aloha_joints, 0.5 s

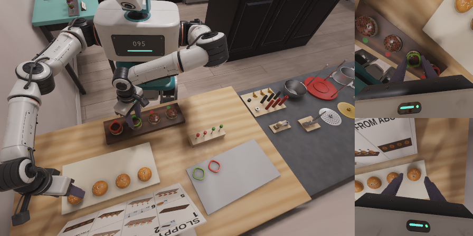R joints 97 15 -110 30 -71 87 -161, 650 -250 65, 0 0 -100, -10 -99 0, 74. L joints 114 3 -109 103 -69 69 -28, 349 -42 63, 0 0 -100, 88 -48 0, 48. Torso joints 338. Base. Camera 774 89 736, -54 8 -84, 7 100 5
[1.991, 0.060, -1.907, 1.794, -1.205, 1.201, -0.482, 0.38, 1.693, 0.259, -1.919, 0.524, -1.236, 1.515, -2.801, 0.58, 0.338, 0.000, 0.000, 0.000]

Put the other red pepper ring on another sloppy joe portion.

[1.999, 0.081, -1.902, 1.801, -1.200, 1.211, -0.495, 0.52, 1.693, 0.258, -1.919, 0.524, -1.236, 1.515, -2.801, 0.58, 0.338, 0.000, 0.000, 0.000]
